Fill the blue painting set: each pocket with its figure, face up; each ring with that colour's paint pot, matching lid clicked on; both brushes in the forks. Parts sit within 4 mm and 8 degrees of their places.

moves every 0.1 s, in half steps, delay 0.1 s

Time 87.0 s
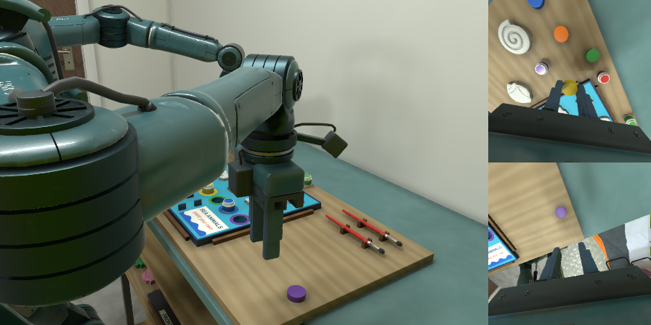C521 R508572363500600500536500407033e477518295 L492583499500600500597500475027e419511508

L472500384
L473500383
L475500384
L476500387e526486469
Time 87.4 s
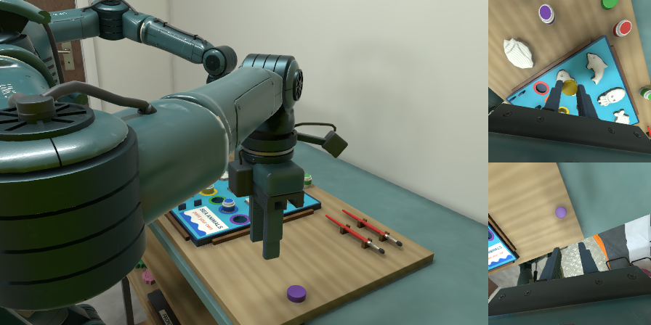C521 R508572363500600500536500407033e477519295 L486582475500600500597500475027e421506506

L477508397e528488466
L479516412
L487522445
L494526475
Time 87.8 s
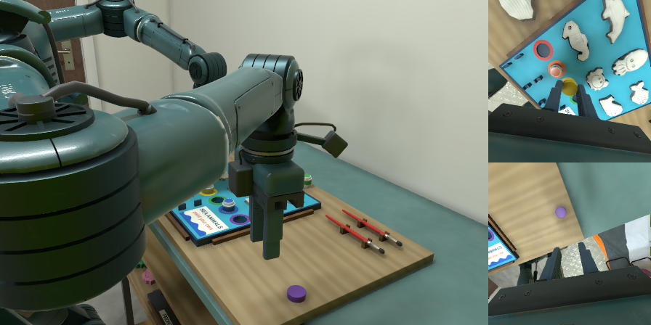C521 R508572363500600500536500407033e477519295 L481584454499600500597501475027e427504499

L499518494
L501508498
hold
hold
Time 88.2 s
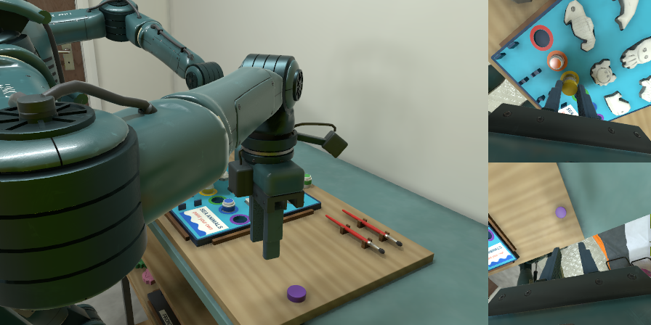C521 R508572363500600500536500407033e477519295 L480587450499600500597501475027e428507498

hold
L500504500
L500508500
L500510500
L500512500
